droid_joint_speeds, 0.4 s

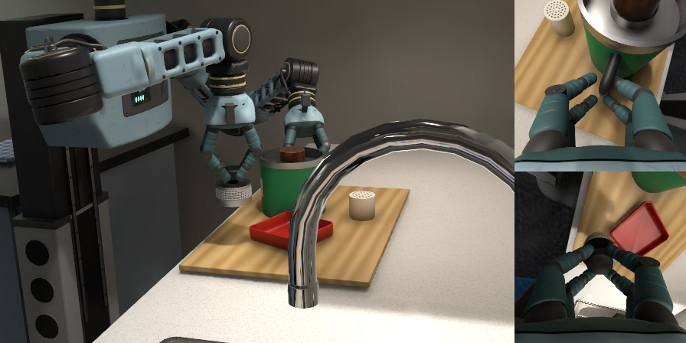R joints 96 60 -86 130 -82 95 -132, 361 -183 145, 0 1 -100, 93 38 1, 14, tips 19 -15 129, 19 15 130, -19 11 130, -19 -13 130. L joints 12 43 -17 130 -111 81 -114, 412 111 76, 22 -60 -76, -94 -35 0, 7, tips 18 12 131, 19 -12 131, -19 -12 131, -19 12 131. Torso joints 737. Camera 790 -1295 473, -32 91 -27, 95 32 -4

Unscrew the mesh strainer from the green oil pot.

[-0.30, 0.21, -0.19, 0.08, -0.40, -0.27, 0.25, 1.00, 0.000, 0.000, 0.000, 0.000, 0.000, 0.000, 0.000, 0.000, 0.000, 0.000, 0.000, 0.000, 0.00, 0.00, 0.00, 0.00, 0.00, 0.00, 0.00, 0.93, 0.000, 0.000, 0.000, 0.000, 0.000, 0.000, 0.000, 0.000, 0.000, 0.000, 0.000, 0.000, 0.000]
